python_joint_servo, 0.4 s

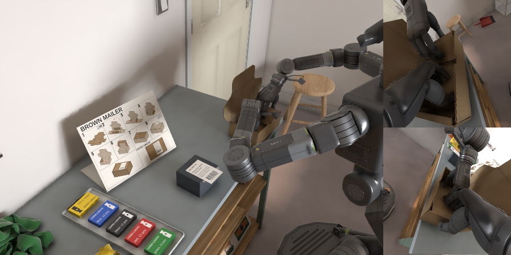R joints 90 23 -95 81 118 -52 -53, 489 27 836, -1 8 -100, -14 99 8, 49, tips 15 14 124, 21 78 125, 3 79 125, -12 79 121, -28 81 109. L joints 56 51 -60 113 65 -59 2, 460 139 797, 1 -1 -100, -61 79 -1, 39, tips 15 -21 124, 21 -77 126, 4 -73 125, -13 -76 121, -28 -78 109. Torso joints 225. Base. Camera -459 1198 1831, 64 -50 -59, -61 -79 0
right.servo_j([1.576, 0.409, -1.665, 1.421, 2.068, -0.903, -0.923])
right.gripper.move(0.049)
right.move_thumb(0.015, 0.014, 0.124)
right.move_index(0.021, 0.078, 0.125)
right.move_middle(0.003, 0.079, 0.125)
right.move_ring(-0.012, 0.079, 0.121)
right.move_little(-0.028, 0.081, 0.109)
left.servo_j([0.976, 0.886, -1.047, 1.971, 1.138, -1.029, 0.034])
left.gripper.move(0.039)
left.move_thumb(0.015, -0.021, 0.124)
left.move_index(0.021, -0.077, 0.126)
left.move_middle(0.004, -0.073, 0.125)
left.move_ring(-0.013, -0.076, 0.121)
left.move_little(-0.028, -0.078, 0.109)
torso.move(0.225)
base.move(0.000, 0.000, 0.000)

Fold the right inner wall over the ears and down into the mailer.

right.servo_j([1.616, 0.337, -1.742, 1.397, 1.976, -0.921, -0.827])
right.gripper.move(0.030)
right.move_thumb(0.016, 0.022, 0.123)
right.move_index(0.021, 0.074, 0.125)
right.move_middle(0.004, 0.078, 0.125)
right.move_ring(-0.012, 0.073, 0.121)
right.move_little(-0.027, 0.075, 0.109)
left.servo_j([0.966, 0.886, -1.055, 1.965, 1.132, -1.024, 0.028])
left.gripper.move(0.036)
left.move_thumb(0.015, -0.022, 0.124)
left.move_index(0.021, -0.073, 0.126)
left.move_middle(0.004, -0.074, 0.125)
